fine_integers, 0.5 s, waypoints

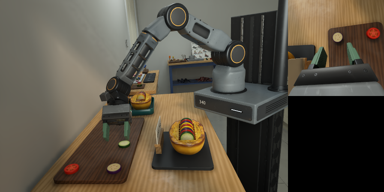R 640 -14 947, 45 58 -68, 79 -61 -1, 58. Base. Camera 902 586 1253, -52 -81 -27, -82 56 -10
64015,-1443,94650,-23262,-11371,-10158,5832,0,0,0

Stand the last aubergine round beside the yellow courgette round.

68629,3575,91039,-22005,-10695,-11769,5831,21,0,-1
